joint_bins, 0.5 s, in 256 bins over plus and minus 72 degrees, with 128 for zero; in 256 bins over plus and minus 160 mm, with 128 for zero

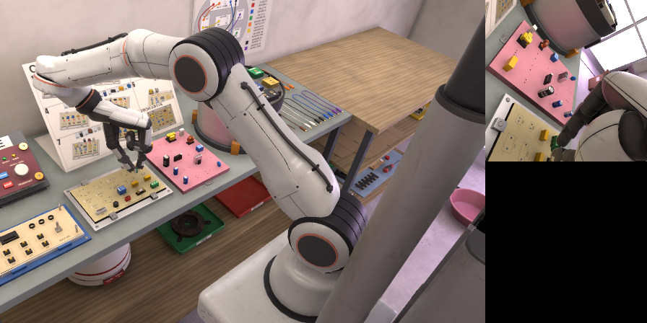R joints -17 46 73 -66 121 75, 587 69 73, -37 4 -93, -21 -98 4, 0, tips 22 53 176, 23 78 178, 9 64 90, -14 61 79, -31 60 72. Torso joints 471. Base. Camera -111 488 780, 49 -60 -64, -69 -71 15

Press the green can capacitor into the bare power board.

126 138 110 135 155 140 0 128 128 128 128 128 128 128 128 128 128 128 128 128 128 128 128 128 128 128
